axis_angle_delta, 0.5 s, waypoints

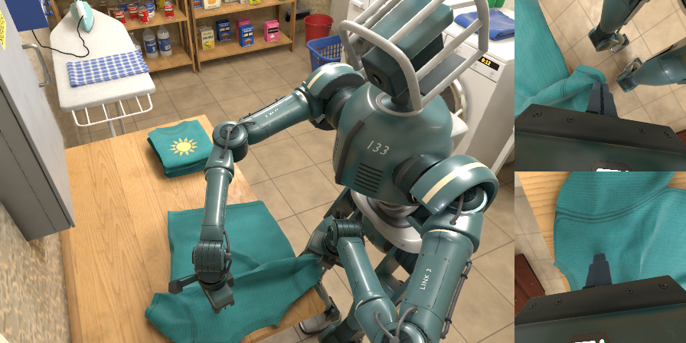R 510 52 31, 1 0 -100, 11 -99 0, 0. L 208 52 36, -3 -31 -95, -67 71 -21, 2. Base. Camera 622 536 928, -31 -67 -68, -91 42 0

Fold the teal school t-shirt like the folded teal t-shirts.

right position: 0.0 -3.7 2.2; rotation: 0.00 -0.01 1.00 13.7
left position: 0.0 0.0 0.0; rotation: 0.09 -0.81 -0.58 0.1; gripper: 0.2
base: 0.0 0.0 0.0
